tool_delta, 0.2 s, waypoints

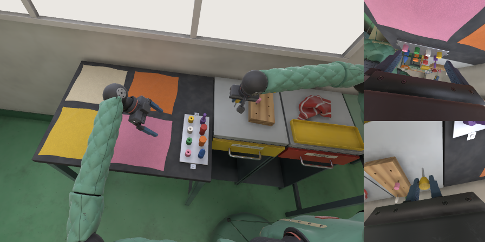R 308 724 551, 5 94 33, -99 1 12, 25. L -49 746 434, 70 70 -9, 13 0 99, 110. Base. Camera 1709, 6 86 51, 100 -7 0

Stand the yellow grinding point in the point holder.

R526583481499500500496 L500500500500501499500 B500500500
